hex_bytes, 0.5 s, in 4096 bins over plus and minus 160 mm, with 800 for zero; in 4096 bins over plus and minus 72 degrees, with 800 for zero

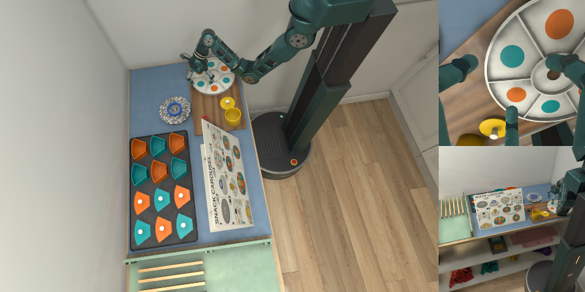R -161 1045 801, 0 100 0, 86 0 52, 91, tips 0 -54 152, 47 27 152, -47 27 152. Base. Camera 1117, -6 93 37, 100 6 0

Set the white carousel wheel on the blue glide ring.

8E3B3A8C780A7FC87C614800800800800800800800800800800800800
